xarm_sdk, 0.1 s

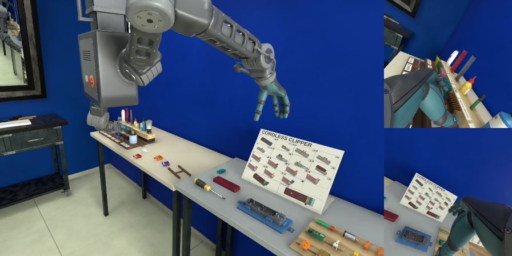R 392 -509 1340, 0 0 -100, 100 0 0, 96, tips 15 -12 123, 21 106 124, 4 106 125, -13 107 122. L 309 743 955, 90 15 -40, 17 -99 1, 38, tips 15 -11 124, 15 -84 125, 6 -43 74, -10 -40 66. Base. Camera -276 -1020 1534, 54 79 -30, 83 -55 3
right.set_servo_cartesian([391.9, -509.2, 1340.4, -180.0, -0.1, 90.0])
right.set_gripper_position(850)
right.move_thumb(15.0, -12.1, 123.1)
right.move_index(21.1, 105.7, 124.2)
right.move_middle(4.0, 106.3, 125.3)
right.move_ring(-12.5, 106.7, 121.6)
left.set_servo_cartesian([308.5, 742.8, 954.9, 179.1, -66.1, 10.4])
left.set_gripper_position(334)
left.move_thumb(14.7, -10.8, 124.2)
left.move_index(15.1, -83.7, 124.9)
left.move_middle(6.4, -43.3, 74.3)
left.move_ring(-9.8, -40.3, 66.0)
base.move(0.0, 0.0, 0.0)

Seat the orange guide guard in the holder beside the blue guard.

right.set_servo_cartesian([391.8, -509.1, 1340.4, -180.0, 0.0, 90.0])
right.move_thumb(14.9, -12.0, 123.1)
left.set_servo_cartesian([305.5, 726.3, 979.6, 180.2, -63.1, 9.1])
left.set_gripper_position(329)
left.move_thumb(14.6, -11.0, 124.3)
left.move_index(15.5, -83.4, 124.9)
left.move_middle(6.4, -43.3, 74.5)
left.move_ring(-9.8, -40.3, 65.2)
base.move(0.0, -0.2, 0.0)
